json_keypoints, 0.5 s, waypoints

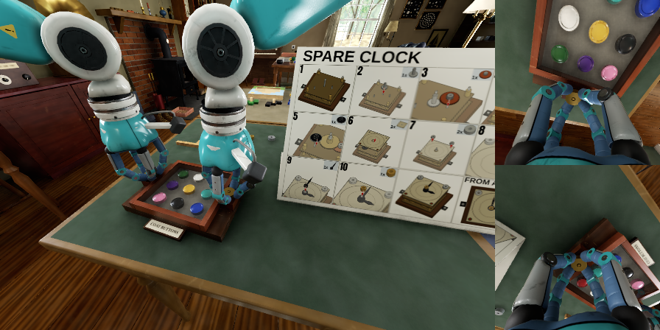R 379 -21 49, -1 0 -100, 47 88 0, 16, tips 0 -12 122, 15 0 123, 0 17 123, -15 0 122. L 459 142 49, 1 0 -100, -80 -61 -1, 14, tips 0 10 121, 18 0 124, 0 -18 124, -10 0 122. Base. Head -10 37. Camera 163 -15 271, 79 -14 -60, -17 -98 0
{"right": {"points": [380.1, -21.2, 168.8, 370.6, -36.9, 48.8, 387.5, -5.0, 48.8], "thumb": [0.0, -12.2, 122.4], "index": [14.9, 0.0, 122.9], "middle": [0.0, 17.3, 123.0], "ring": [-14.6, 0.0, 121.9]}, "left": {"points": [457.4, 142.0, 169.2, 445.0, 131.4, 49.1, 472.4, 152.3, 49.3], "thumb": [0.0, 10.3, 121.5], "index": [18.4, 0.0, 123.7], "middle": [0.0, -17.6, 123.7], "ring": [-10.0, 0.0, 121.5]}, "base": [0.0, 0.0, 0.000], "head": [-0.175, 0.646]}

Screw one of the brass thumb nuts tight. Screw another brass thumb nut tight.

{"right": {"points": [382.4, -22.0, 171.3, 371.1, -41.6, 51.4, 392.7, -2.5, 51.3], "thumb": [0.0, -17.5, 122.2], "index": [19.2, 0.0, 123.1], "middle": [0.0, 21.8, 123.1], "ring": [-19.8, 0.0, 121.7]}, "left": {"points": [456.8, 142.3, 170.3, 440.2, 129.6, 50.2, 474.3, 155.4, 50.3], "thumb": [0.0, 15.4, 121.0], "index": [23.6, 0.0, 123.5], "middle": [0.0, -21.9, 123.5], "ring": [-15.2, 0.0, 121.4]}, "base": [0.3, 0.0, 0.000]}
